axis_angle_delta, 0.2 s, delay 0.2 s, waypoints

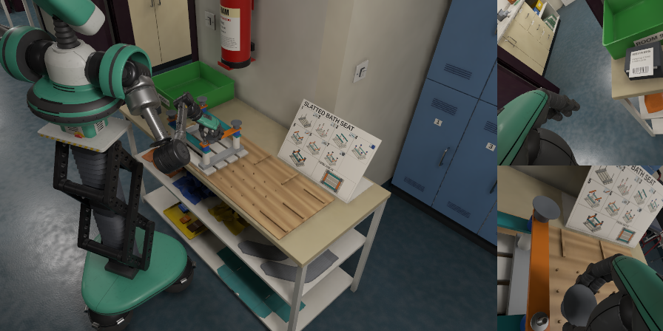R 272 -366 193, -3 1 -100, 52 -86 -3, 32, tips 15 22 124, 23 71 125, 6 68 125, -10 42 56, -22 42 51. L 329 379 331, 0 0 -100, -100 -1 0, 96, tips 15 12 123, 21 -106 124, 4 -106 125, -13 -107 122, -28 -104 102. Base. Camera -978 -984 1220, 72 26 -65, 35 -94 2

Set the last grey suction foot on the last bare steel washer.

right position: 0.4 3.3 1.1; rotation: 0.07 0.20 -0.98 7.7; gripper: 1.8; thumb: 0.1 0.8 -0.1; index: -0.1 -0.5 -0.1; middle: 0.0 -0.2 0.0; ring: 0.0 0.0 0.0; little: 0.0 0.0 0.0
left position: 0.0 0.0 0.0; rotation: 0.24 -0.43 -0.87 0.5
base: 0.0 0.0 0.0
